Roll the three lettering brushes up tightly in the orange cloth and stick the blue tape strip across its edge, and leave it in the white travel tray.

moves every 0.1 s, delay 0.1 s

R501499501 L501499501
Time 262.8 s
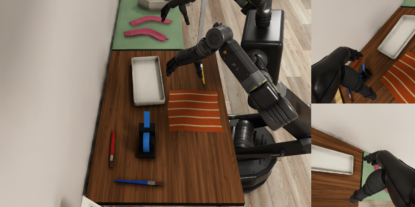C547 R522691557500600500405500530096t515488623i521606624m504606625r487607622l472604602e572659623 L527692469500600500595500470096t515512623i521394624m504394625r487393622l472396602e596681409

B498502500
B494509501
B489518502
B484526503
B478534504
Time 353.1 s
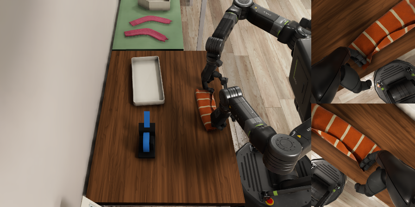C547 R574760517559580491420557482044t515517624i524577625m507577625r490540566l479539560e607696594 L577760463558580515581443489045t514483624i524423626m506423625r490460566l479461560e596697378

R505503494491487501500e502507503 L504503505509512501500
R504502494491488501500 L504502505509512501500
R504502495491488501500 L504502505509512502500
R505502496492488500500 L504502505508512502500
R508499498495493500500 L507500503505507501500
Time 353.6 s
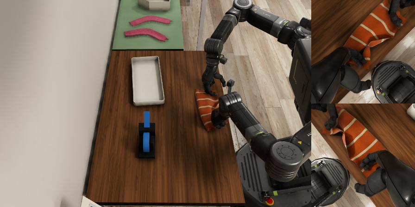C547 R577761515560579492427551455044t514517624i524577625m507576625r490540566l479539560e608701596 L579761466559579514577449463044t514483624i524423626m506425625r490460566l479461560e598703375

R510496500 L510496501
R506488504 L508488497m500498501
R500482506500501501500t500503500i500497500m500497500 L501482494500500501500t501497500i500503500m500502500
R495484505501504505500t500508500i500492500m500491500 L495485494499497505500t501492500i500509500m500508500
R492492502502507510500t501501500i500497500m500498500 L492492496497493510500t501496500i500502500m500502500e504489496
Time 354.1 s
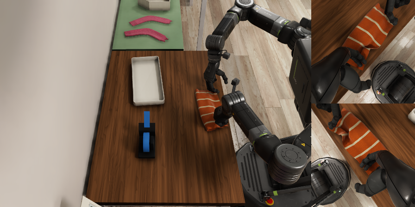C547 R578756516558581491425548455039t515520624i524574625m507573625r490540566l479539560e611699598 L580756464556581515579452462040t515481624i524426626m506426625r490460566l479461560e600701373

R490497502502509513500t501512498i499495499m499495498r500500499l500500499 L491497498496490512500t501482496i499508498m500509497r500500498l500500498e502488499
R489499502503510514500t501500500i500498500m500498500r499500500l501500500 L489498498496489513500t500498500i500504500m500503500r500500501l500501500
R489500501503510513500t500503500i500496500m500496500 L488499498496490513500t499498500m500504500r500500501l500501500
R488499501502510513500t500500501i501497501m500497501r500500501 L489500498496490513500t499502502i501502501m500502502r500500501l500500501
R488499501502510514500i500496500m500497500e502493500 L489500498496490513500t501488497i499506498m500506498r500500499l500499499
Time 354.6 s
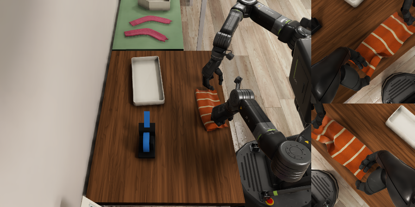C547 R570756517535593487409530471028t515525624i524568625m507568625r490540566l479539560e614697600 L573756463533593517593470481026t515473624i524433626m506432625r490460566l478462560e600696373

R489499501502510514500t500503500e500495498 L489499498496490513500t500501501i500501500m500501500r499500500l500499500
R489499500503510513500t501515496i499492498m500492497r500500498l500500499 L488499498496490513500t500496499i500504499m500503499
R489501501503510513500t499501500i500499500m500499500r500500499l499500500 L489500499496491514500t501488496i499507498m499507498r500500498l501500498
R488501501502510514500t500507498i500496499m500496499l500500499 L488500499496491514500t500502501i500499501m500499501r501500500l501500500
R489500500502509513500t499494502i501503501m500504502r500500501l500500501 L490500499497491512500i500496501
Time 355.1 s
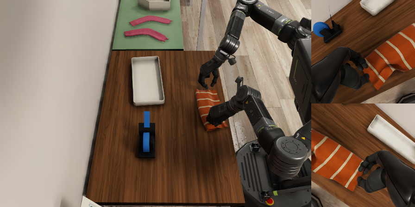C547 R563757517508599487401507490016t515532623i523563625m506563624r490540565l478539559e613696600 L565757462507599513600493499007t516462621i523440624m506440623r490460565l479461558e597696377

R494499499502506508500i500502501 L494500499498494507500r500500501
R499499499501502503500i500503501m500503501 L499500499499498503500
hold
Rt500499500
R502500501500501500500t500498500i500501500m500501500 L501500500501499500500t500501500i500499500
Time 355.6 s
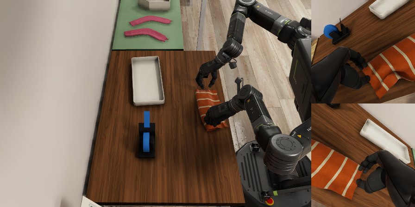C547 R561757517501599488400500495022t515529624i524565626m506566625r490540566l479539560e612696599 L563757462499599512600500505022t515471625i523434625m506434625r490460566l479461559e596696379

R506508502502506500500 L504506501504493500500
R510516502503510500500 L508512503506487501500e494509506
R508515501502508500500 L507514503505490501500t500501500
R503510500501503500500 L504511501502495500500
R502508500 L503510500
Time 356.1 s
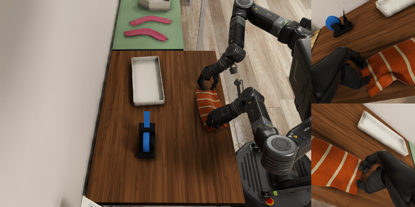C547 R563763518500600491400500506024t515527624i524566626m507567625r490540566l479539560e609699597 L565763463497598519598500518024t515472625i523434625m506434625r490460566l479461559e594700380

R501507500 L501508500
R501504500 L502506500500500500500
hold
hold
Rt500503500i500497500m500497500 L502505500t500496500i500501501m500503500
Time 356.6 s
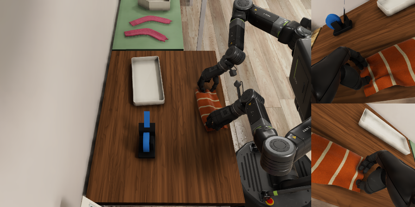C547 R563765518500600491400500505024t515527624i524566626m507567625r490540566l479539560e609701596 L565763463495598519598502519024t515473625i523434625m506434625r490460566l479461559e594701381

R500499500t500505500i500494500m500495500 Lt500494500i500503501m500505500
Rm500495500 L502505500m500505500
Rt500504500i500494500m500495500 Lt500495500i500504500m500506500
Rt500504500i500494500m500495500 Lt500495500i500499500m500506500
Ri500494500m500495500 Lt500495500m500506500
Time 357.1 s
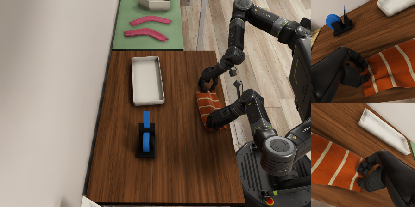C547 R563765518500600491400500505011t515533624i524559626m507560625r490540566l479539560e609701596 L564763463494598519598502520011t515465625i524437625m506442626r490460566l479461559e594701381

Rt500504500i500494500m500495500 Lt500495500m500506500
Rt500504500i500493499m500495500 Lt500495500m500506500
Rt500504500i500493499m500495500 Lt500495500m500506500
Rt500504500i500494499m500495500 Lt500494500m500506500
Rt500505500i500495499m500495500 Lt500494499m500505499
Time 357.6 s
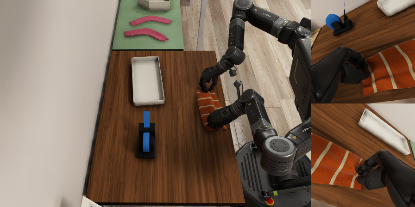C547 R563765518500600491400500505000t515537625i524551626m507552626r490540566l479539560e609701596 L565763463495598519598502519001t515459625i524435625m507450626r490460566l479461559e594701381

Rt500506500i499496499m500494500 Lt500494499
Rt500507500 Lt500491497i500503500m499506497
Rt501512496i497494498m499494497l500500499 Lt502475488i498511497m498514492r500499498l500500498
Rt503530487i495486494m498486492r500500497l501500498 Lt505462476i497519493m496521486r500500497
Rt506544474i492479489m497479485l501500497 Lt505461473i497519492m497523484l500500497
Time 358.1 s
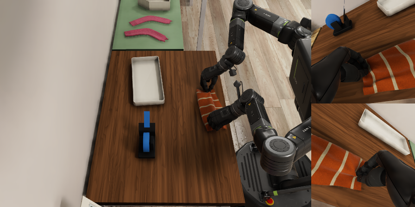C547 R563765518500600491400500506000t514538626i523549625m506549626r490540566l479539559e609701596 L565765463496598519598501519000t517446621i523439624m505460622r490459564l479461558e594702381

Rt508548470i492476487m497477484r500500497 Lt504470478m498513490r500500497
R501500500r500500497l501500497 Lt504474482i498517493m499508494r500500497l501499498
Rt508546471r500500497 L501499500m499504497r500500497l501499498
Ri491479488r500500497l501500498 Lt504475482i497518493m499505497r500500497l501499498
Rr500500497l500500498 L500499500t504475482l500500498
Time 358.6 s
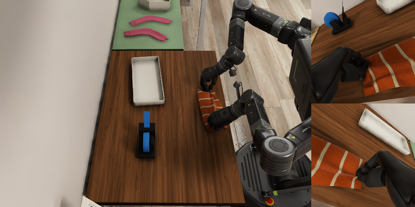C547 R563765518500600491400500506000t515541625i524547625m506548625r490540561l480539555e609701597 L565765463496598519598500519000t517441618i525439624m504466617r490460560l479460554e594702381

R500499499l500500498 L500499500r500499497l500500498
Rt507544472r500501497l500500498 Lm499506496l500500498
Rl500501498
Lr499499499l500499499
R500500500r499501499 Lr499499499l500499499
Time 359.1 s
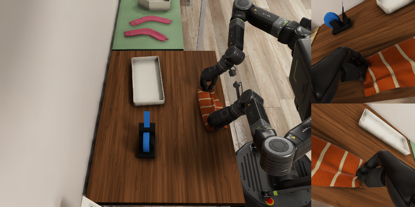C547 R563765518500600491400500506000t515541625i525547625m506548625r491541557l479540552e609701596 L565765463496598519598500519000t517440618i524439624m504467617r490459557l479459552e594702381

Rr499501499l500501499
Lr500499499
R501499500r500501499l500501499 L500499500500501499500r500499499
R499496500498498497500r500501499l500501499e502494501 L499496500501503497500
R498493500496497494500i491480489 L497493500501505494500
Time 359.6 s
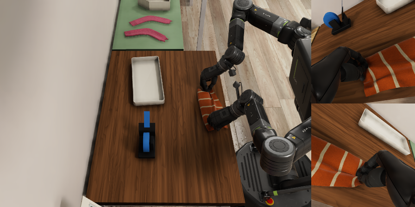C547 R563765518502600490400502504000t515542624i525547625m506548625r490542556l478541551e609700597 L565764463499598519598498517000t516440618i524439624m504467617r490458556l478458551e594701380

R497491500495496492500l500501500 L497491500501506493500r500499500
R497491501495496492500r500501500 L497491500501506493500
R497491501495496492500 L497491499501506492500
R497492500496496493500 L497492499501506492500
R498494500497497496500 L499494500
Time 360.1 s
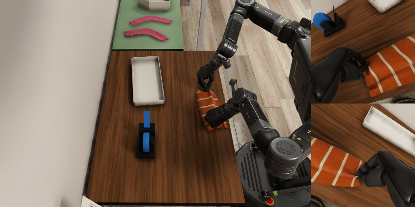C547 R561761518517597483401516496000t516542624i525547625m506548625r490543556l478542551e612697599 L563760463515597520598484506000t516440618i524439624m504467617r490457556l478458551e597698377

L500497500e501495499
L501499500500501500500t503482488i497515495m500498499r500499498l500499498
Lt501490493i498510497m500495501
Lt500497497i498506498m500492502r500499498
Lt499505502i499502500m500489505r499499498l500499498
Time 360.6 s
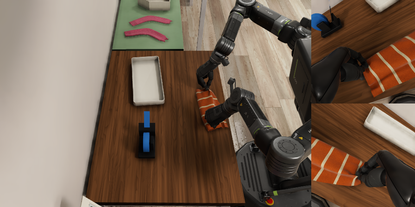C547 R561760518518597482402517495000t516542624i525547625m506548625r490543556l478542551e612697599 L563760463516597520598483504000t518440618i525438625m504465616r490456554l478457549e597697377

Lt498513505i499498501m501486507
Lt499513505r500500501l500501501
Lm500493503r500501504l501502504
Lr500502505l501502505
R501499500499500500500 L501499500500499501500t498505502r500501502l501501502
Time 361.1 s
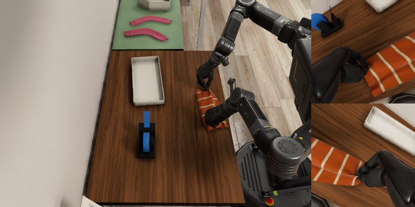C547 R561760518518597482402517495000t516542624i525547625m506548625r490543556l478542551e612697599 L563760463516597520598483504000t517450621i524436626m505453622r490457557l478459552e597697377

R501499500497499500500 L502499499498496502500t498510503i500499500m500492502r500500502l500500501
R501499501494497499500 L503499499497494503500t498519503i500498500m499485502r500503504l501502506
R501500501493496499500 L504499500496494504500t498522502i500497500m499481502r500502507l500501505
R501500501493496499500 L504499499496493504500i500498500m501487501
R501500501493497500500 L503498499496493504500r500500504l500500502
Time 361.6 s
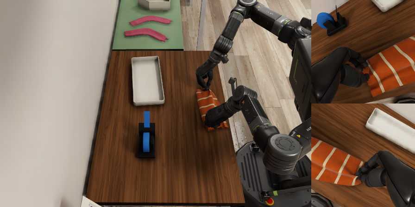C547 R561760518521594474402518489000t516543624i525547625m506548625r490543556l478542551e615700602 L564760462509598516598489515022t515471624i524433626m504435624r490460564l478460557e595696380

R500499501494497500500 L503498499496493504500t500502500
R500499500496498500500 L503499499496493505500
L503499499496493504500m501500501l501500501
R501499500 L502500499496493504500i499500500
L502501500497494504500
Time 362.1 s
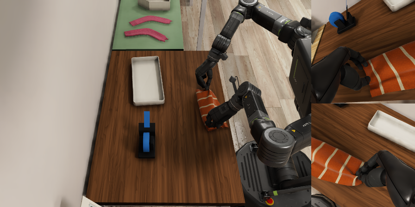C547 R561760518521593469403517485000t516543624i525547625m506548625r490543556l478542551e617701604 L565760461499600510596498528025t515473624i524433626m506433625r490460566l479461559e591696386

L502506499l500500501
L502510499
L502512499
L501511499e498504504
L501506499
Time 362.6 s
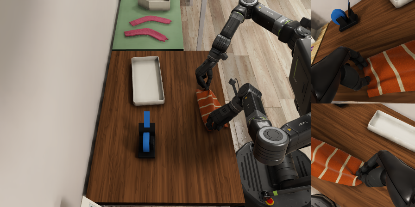C547 R561760518521593469403517485000t516543624i525547625m506547625r490543556l478542551e617701604 L565765461498600508595500531025t515473624i523433626m506433625r490460566l479461560e590698388

hold
hold
Lt500496500i500505500m500503501
L500500500t500495500i500506500m500504501
Li500506499
Lt500496500i500507499m500505500
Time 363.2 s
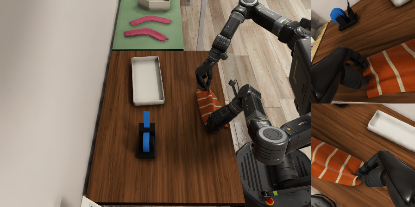C547 R561760518521593469403517485000t516543624i525547625m506548625r490543556l478542551e617701604 L565765461497600508595500531017t515470624i523438626m506437625r490460566l479461560e589698388

Lt500496500m500505500
Lt500496500i500504500m500505500
Lt500496500i500504500m500505500
Lt500495500i500504500m500504500
Lt500495500i500505500m500504500
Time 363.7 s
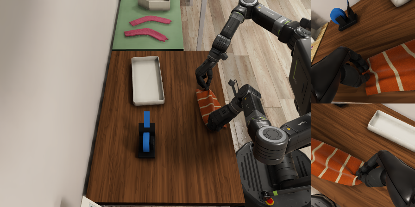C547 R561760518521593469403517485000t516543624i525547625m506548625r490543556l478542551e617701604 L565765461497600508595500531006t515465625i524445625m506444625r490460566l479461560e589698388

Lt500495500i500505500m500504500
Lt500494500i500505500m500504501
Lt500493500i500506499m500505501
L501501499t500491499m500505500
Lt501485495i498508497m499506497l500500499
